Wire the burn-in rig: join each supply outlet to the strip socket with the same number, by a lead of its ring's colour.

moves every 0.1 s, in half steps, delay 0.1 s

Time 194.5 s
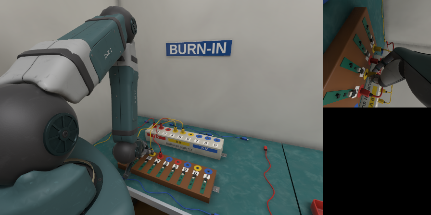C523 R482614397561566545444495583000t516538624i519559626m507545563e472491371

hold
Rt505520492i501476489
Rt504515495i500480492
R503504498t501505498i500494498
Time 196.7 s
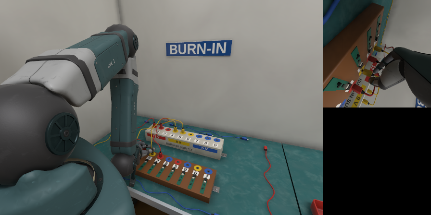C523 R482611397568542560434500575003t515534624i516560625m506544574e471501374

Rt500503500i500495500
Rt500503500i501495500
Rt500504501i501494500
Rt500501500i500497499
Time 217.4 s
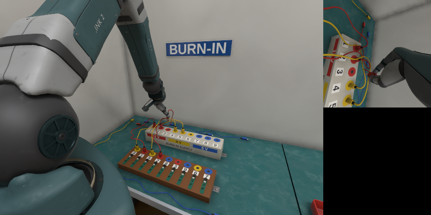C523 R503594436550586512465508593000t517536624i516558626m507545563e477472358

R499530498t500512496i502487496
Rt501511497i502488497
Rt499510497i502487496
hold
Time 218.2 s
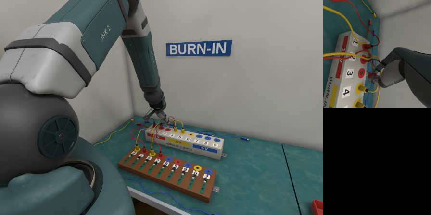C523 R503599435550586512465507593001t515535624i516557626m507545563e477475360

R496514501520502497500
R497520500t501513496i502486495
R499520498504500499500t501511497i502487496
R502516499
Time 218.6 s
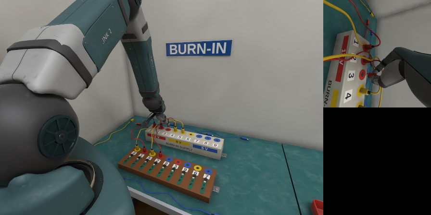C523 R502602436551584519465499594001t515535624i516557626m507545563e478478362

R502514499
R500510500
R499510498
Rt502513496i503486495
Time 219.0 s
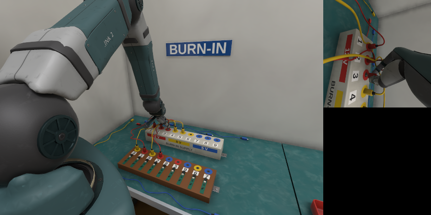C523 R502605436551584520465499594001t514535625i516557626m507545563e478480363

R502506499500500500500t502516495i503483494
Rt503518494i503481493
Rt503520493i503479491
Rt503522492i504477490
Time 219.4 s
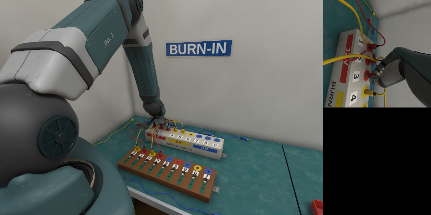C523 R502605436551583520466499594000t514536625i516557626m507545563e478480363

Rt503517494i503482492m500500502
R500502497t502506497i500493496m500499506
Rt501496500i499504499m500499510
R502500499t501494500i498507499
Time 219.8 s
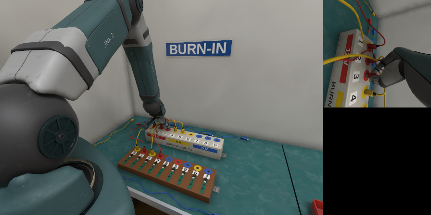C523 R502605436551583520466499594001t514535624i518557626m507544567e478480363

R503492500498504504500t501495500i498507500m499500506
R505484504495508509500i497506500
R506480505496510511500t500499500i497504500m500500501
R505482504496510511500
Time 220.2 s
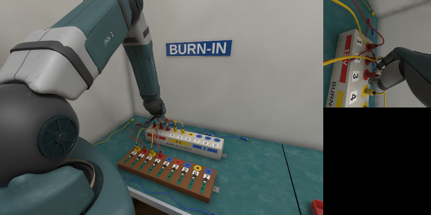C523 R503603436549586516469500595009t515530624i515564625m506544574e478478362

R504488502
hold
hold
Ri499500500
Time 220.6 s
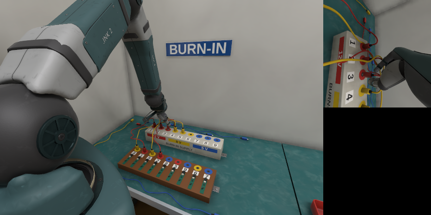C523 R503602436546588513472500596010t515530624i515565625m506544574e478477361

Ri499499500
Rt500505500i500496500
Ri500495500
Ri501495500
Rt500504500i501495500
Rt500504500i501495500
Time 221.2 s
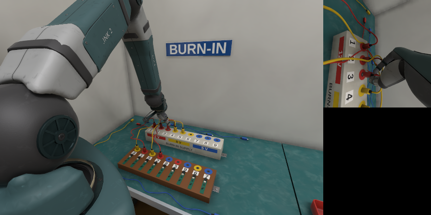C523 R503602436546588513472500596001t515535624i516559625m506544574e478477361

Rt500504500i500495500
Rt500504500i500495500
Rt500501500i500497500
Rt501508497i502491497m500500499
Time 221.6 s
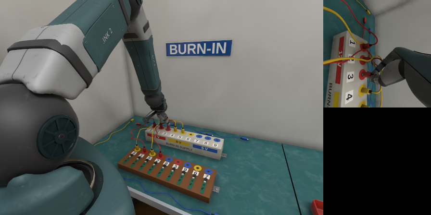C523 R503601436546588513472500596000t515537625i516556626m506544574e478477361

Rt502516495i503484494m500500497
Rt502519493i504481492
Rm500500497
Rm500500497
Rm500500497
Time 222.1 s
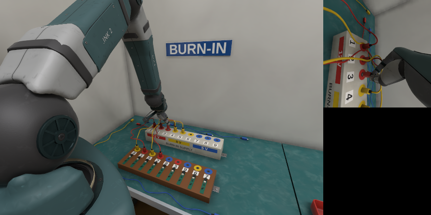C523 R503601436546588513472500596000t515539624i516554626m506544570e478477361

Rm500500497
R499502498
R498504497m500500497
R498506497
R500508497m500500497
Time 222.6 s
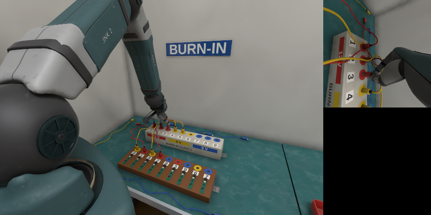C523 R503602436546588513472500596000t515539624i516554626m507544566e478477361

R500510497
R500512497
R500514497m500501498
R500516497
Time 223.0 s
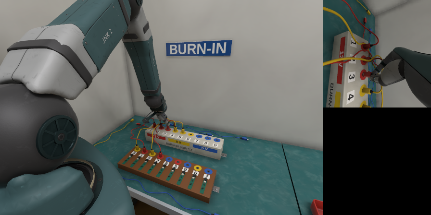C523 R503602436546588514472500596000t515539624i516554626m507544564e478477362

R500516497
R500514497
R501516494
hold
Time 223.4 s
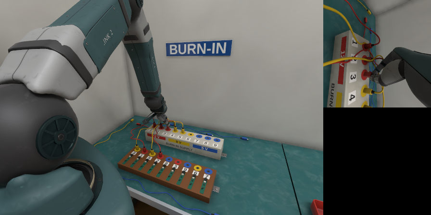C523 R503603436546588514472499596000t514539624i516554626m507545562e479478362

hold
R500504497
R500496497i503482493
R500496497t502511496i502488495m500500502
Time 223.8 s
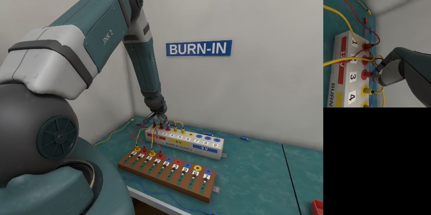C523 R503603436546588514472500596000t515539624i516555626m507545562e478477361

Rt501499499i500500498m500499507
R500496497t500490500i499509499m500497508
Rt500489500i499509499m500499508
Ri499509500
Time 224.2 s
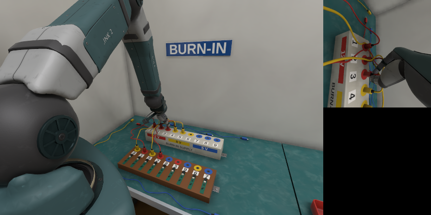C523 R503602435546588513472500596005t515532624i515561625m507543571e478477361

Ri499504501m500500502
Rt500499500i500501501m499500502
R500496500
R493478498
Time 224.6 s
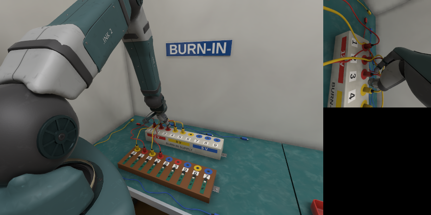C523 R503602435546588513472500596011t515528624i515565626m506543574e478477361

R484458495500498500500t500498500i500502500
R479440493501498502500
R479430493501502504500i500502500
R486426495504512512500
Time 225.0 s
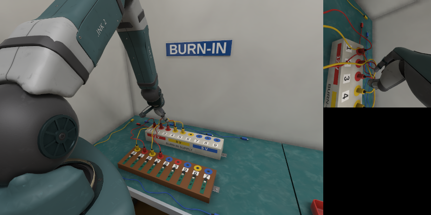C523 R499591434544588514472499596013t515527624i516567626m506543575e475468355

R496426498509520518500
R500428500510524523500
R500432503511526524500
R493440511512526526500
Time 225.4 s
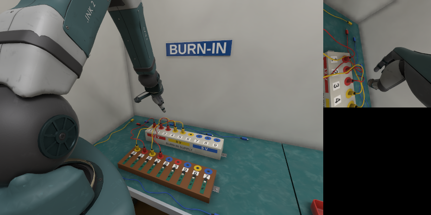C523 R498576434533593514489489599014t515527624i516567626m506543575e473459346

R485450517512524526500
R477462526512520526500
R470474530511516524500
R471486528509512518500
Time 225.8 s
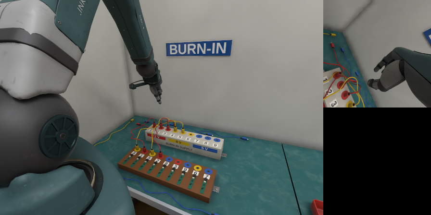C523 R493567439518597519507480598014t515527624i516567626m506543575e471456343

R474496525507508515500
R471500528507508515500
R463504537509510521500
R452510545511514527500
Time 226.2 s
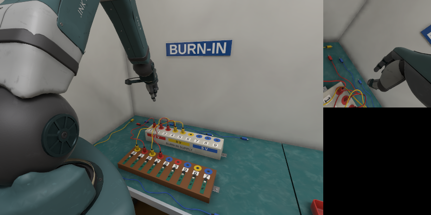C523 R486567446507597523517476596014t515527624i516567626m506543575e469458346

R448520550510516530500
R448528550512516531500
R450534549512516531500
R448536548512516531500
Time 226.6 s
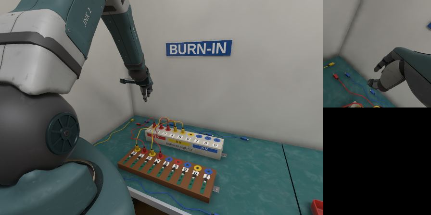C523 R474572457488594531534475591014t515527624i516567626m506543575e467465354

R448538548510516533500
R448540548510516533500
R452540545510516533500
R455542543510516533500
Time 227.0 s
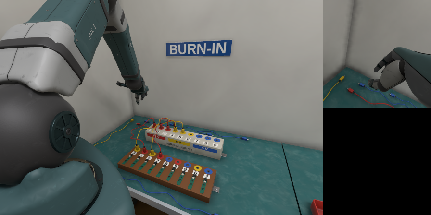C523 R463580467470587539549479584014t515527624i516567626m506543575e463476363

R463546537509516534500
R471554528507516532500
R481562518507518532500
R491568507507518532500
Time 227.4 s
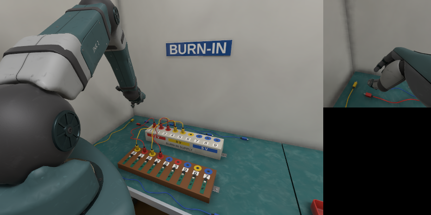C523 R456591474456576548564488576014t515527624i516567626m506543575e461488370

R498572501507518532500
R502570499506516528500
R503568498506514524500
R503562498504508515500
